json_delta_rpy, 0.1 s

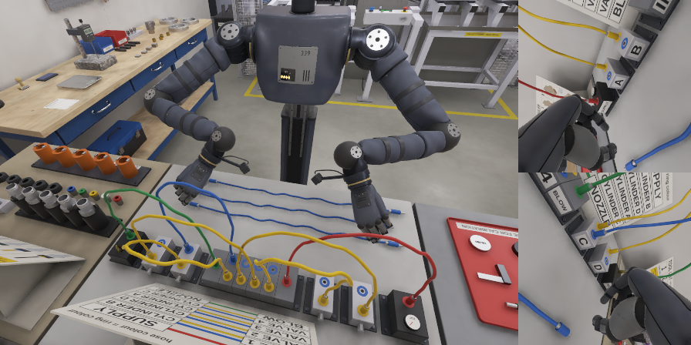R 513 -269 84, 1 -55 -84, 99 -8 6, 10, tips 15 29 124, 15 65 126, 7 43 74, -10 41 65, -21 39 59. L 521 281 86, 2 55 -83, -100 -4 -6, 11, tips 15 -29 124, 16 -65 125, 7 -43 74, -10 -40 66, -22 -39 59. Base. Camera 940 94 674, -69 -20 -70, -24 97 -4

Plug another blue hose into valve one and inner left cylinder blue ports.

{"right": {"position": {"x": -5.9, "y": -1.5, "z": -5.0}, "rotation": {"roll": -3.4, "pitch": 0.1, "yaw": 0.6}}, "left": {"position": {"x": -6.0, "y": 17.9, "z": -4.2}, "rotation": {"roll": 3.6, "pitch": 0.2, "yaw": -0.3}}}
